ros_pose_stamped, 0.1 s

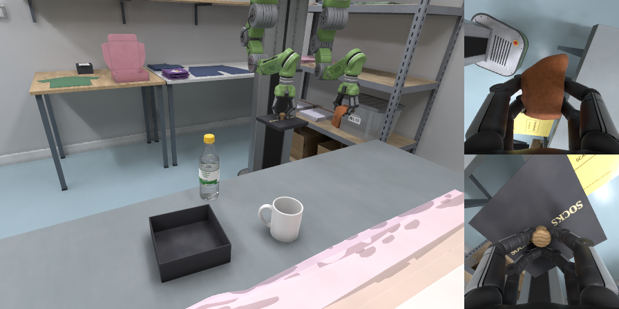R 365 -169 122, 0 0 -100, -31 -95 0, 14, tips 19 -15 146, 18 15 146, -18 5 145, -18 -5 145. L 371 159 124, 1 0 -100, 91 41 1, 21, tips 18 22 146, 18 -15 146, -18 -16 147, -18 15 147. Base. Camera 1524 -721 538, -86 23 -45, 24 97 3
right_pose: {position: {x: 0.3646, y: -0.1690, z: 0.1218}, orientation: {x: -0.988, y: 0.157, z: 0.001, w: 0.001}}
right_gripper: {position: 0.0143}
right_thumb: {thumb_x: 0.0188, thumb_y: -0.0151, thumb_z: 0.1455}
right_index: {index_x: 0.0184, index_y: 0.0152, index_z: 0.1460}
right_middle: {middle_x: -0.0184, middle_y: 0.0045, middle_z: 0.1448}
right_ring: {ring_x: -0.0184, ring_y: -0.0049, ring_z: 0.1447}
left_pose: {position: {x: 0.3710, y: 0.1590, z: 0.1236}, orientation: {x: 0.543, y: 0.840, z: 0.000, w: 0.004}}
left_gripper: {position: 0.0208}
left_thumb: {thumb_x: 0.0184, thumb_y: 0.0220, thumb_z: 0.1461}
left_index: {index_x: 0.0184, index_y: -0.0148, index_z: 0.1464}
left_middle: {middle_x: -0.0184, middle_y: -0.0161, middle_z: 0.1468}
left_ring: {ring_x: -0.0184, ring_y: 0.0148, ring_z: 0.1466}
base: {forward: 0.0000, left: 0.0000, turn_left: 0.000}

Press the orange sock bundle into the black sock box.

right_pose: {position: {x: 0.3680, y: -0.1680, z: 0.1207}, orientation: {x: -0.988, y: 0.157, z: 0.003, w: 0.000}}
right_gripper: {position: 0.0000}
right_thumb: {thumb_x: 0.0187, thumb_y: 0.0089, thumb_z: 0.1328}
right_index: {index_x: 0.0184, index_y: -0.0203, index_z: 0.1251}
right_middle: {middle_x: -0.0184, middle_y: -0.0271, middle_z: 0.1226}
right_ring: {ring_x: -0.0184, ring_y: 0.0264, ring_z: 0.1229}
left_pose: {position: {x: 0.3744, y: 0.1600, z: 0.1219}, orientation: {x: 0.543, y: 0.840, z: -0.002, w: 0.003}}
left_gripper: {position: 0.0207}
left_thumb: {thumb_x: 0.0184, thumb_y: 0.0218, thumb_z: 0.1460}
left_index: {index_x: 0.0184, index_y: -0.0151, index_z: 0.1463}
left_middle: {middle_x: -0.0184, middle_y: -0.0157, middle_z: 0.1467}
left_ring: {ring_x: -0.0184, ring_y: 0.0143, ring_z: 0.1464}
base: {forward: 0.0001, left: -0.0028, turn_left: 0.001}
